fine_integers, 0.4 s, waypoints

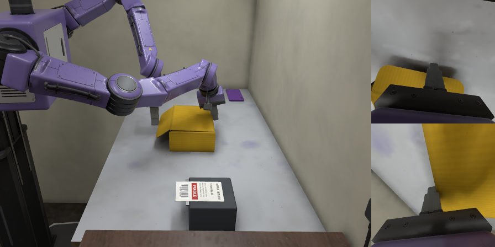R 658 54 67, 27 31 -91, -96 13 -24, 0. L 427 68 45, 3 -11 -99, 14 98 -10, 0. Base. Camera 418 -1005 548, 11 90 -43, 99 -11 1
65755,5393,6728,-18317,20116,625,0,42692,6771,4474,2226,30942,-1622,0,0,0,0

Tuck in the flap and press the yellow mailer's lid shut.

65662,5461,6249,-18338,20129,665,40,46346,6340,8303,2213,31272,-1600,49,1,0,-2
